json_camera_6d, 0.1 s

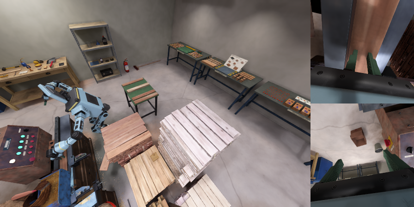R -1633 -22 1536, -53 77 36, 55 64 -54, 110. L -1195 701 1333, -1 66 75, 85 -39 36, 26. Base. Camera 1490, 1 -67 -74
{"right": {"position": [-1.633, -0.022, 1.536], "rotation": [0.648, 0.090, 0.756, 0.547, 0.636, -0.544], "gripper": 0.110}, "left": {"position": [-1.195, 0.701, 1.333], "rotation": [-0.533, -0.638, 0.556, 0.846, -0.392, 0.362], "gripper": 0.026}, "base": [0.000, 0.000, 0.000]}

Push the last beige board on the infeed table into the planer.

{"right": {"position": [-1.634, -0.020, 1.535], "rotation": [0.649, 0.088, 0.756, 0.547, 0.637, -0.544], "gripper": 0.110}, "left": {"position": [-1.178, 0.729, 1.320], "rotation": [-0.533, -0.640, 0.553, 0.846, -0.392, 0.362], "gripper": 0.026}, "base": [0.000, 0.000, 0.000]}
